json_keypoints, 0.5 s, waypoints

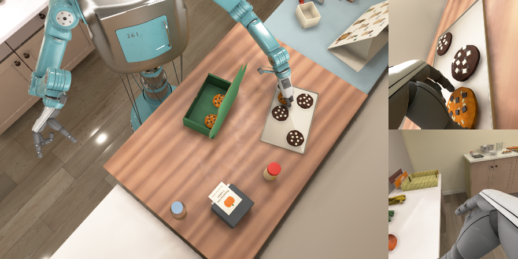R 451 -407 1255, 74 7 -67, 9 -100 0, 72, tips 15 -12 123, 15 105 124, 6 44 75. L 436 528 915, 3 26 -97, -100 5 -2, 52, tips 14 1 124, 15 -88 126, 6 -43 74. Base. Camera 927 -79 2250, -35 11 -93, 35 93 -2
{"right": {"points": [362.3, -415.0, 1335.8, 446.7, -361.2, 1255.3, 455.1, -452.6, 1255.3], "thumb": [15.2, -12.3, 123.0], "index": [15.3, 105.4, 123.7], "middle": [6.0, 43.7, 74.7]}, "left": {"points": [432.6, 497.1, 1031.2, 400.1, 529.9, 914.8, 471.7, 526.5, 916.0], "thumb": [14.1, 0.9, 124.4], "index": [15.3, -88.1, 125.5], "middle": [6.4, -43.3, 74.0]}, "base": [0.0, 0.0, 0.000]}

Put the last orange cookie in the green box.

{"right": {"points": [362.8, -414.0, 1336.0, 447.1, -360.3, 1255.4, 455.5, -451.6, 1255.5], "thumb": [15.0, -12.0, 123.1], "index": [15.1, 105.7, 124.2], "middle": [6.0, 43.1, 74.1]}, "left": {"points": [430.9, 498.0, 1043.0, 409.6, 530.3, 926.6, 460.4, 527.8, 927.7], "thumb": [15.2, -7.2, 124.9], "index": [15.1, -80.0, 125.4], "middle": [6.4, -43.7, 73.8]}}
